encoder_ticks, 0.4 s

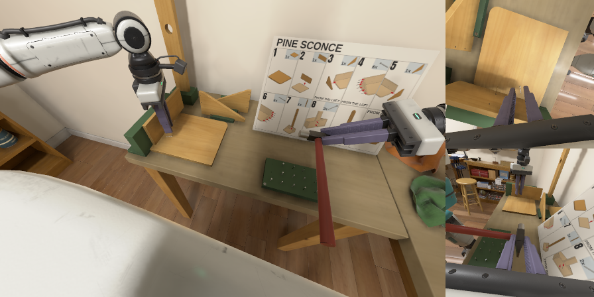R joints 66 55 -59 87 -49 74 -70, 489 -141 121, -5 87 -50, 100 6 0, 21. L joints 99 66 -94 109 95 -94 -18, 426 326 60, 0 0 -100, -87 -49 0, 20. Torso joints 293. Base. Head 20 52. Camera 140 26 414, 58 21 -79, 34 -94 0
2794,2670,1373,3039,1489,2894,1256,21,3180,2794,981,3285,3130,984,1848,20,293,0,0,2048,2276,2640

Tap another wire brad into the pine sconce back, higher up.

2794,2669,1372,3036,1492,2897,1259,0,3175,2798,943,3291,3114,1025,1846,20,293,0,0,2048,2275,2640
